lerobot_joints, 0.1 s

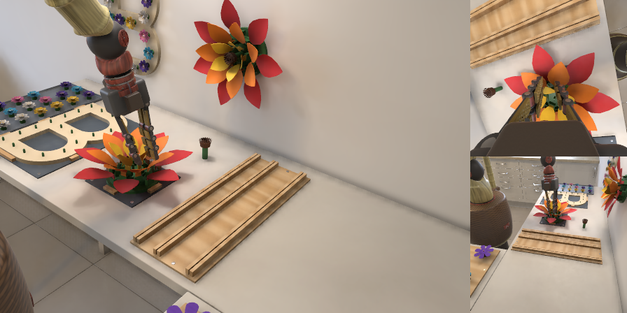R joints -15 -1 42 100 -20 34 123, 533 78 91, 17 -16 -97, -98 2 -17, 25. Torso joints 214. Base. Camera 53 -737 647, 59 62 -51, 74 -66 6
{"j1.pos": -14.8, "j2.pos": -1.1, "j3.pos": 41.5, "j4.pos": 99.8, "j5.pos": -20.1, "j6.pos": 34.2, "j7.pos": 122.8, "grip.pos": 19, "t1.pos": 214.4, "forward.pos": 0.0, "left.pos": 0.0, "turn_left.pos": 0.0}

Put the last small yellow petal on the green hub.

{"j1.pos": -14.9, "j2.pos": -0.8, "j3.pos": 41.9, "j4.pos": 99.6, "j5.pos": -20.3, "j6.pos": 33.7, "j7.pos": 123.2, "grip.pos": 18, "t1.pos": 214.4, "forward.pos": 0.2, "left.pos": 0.1, "turn_left.pos": 0.0}
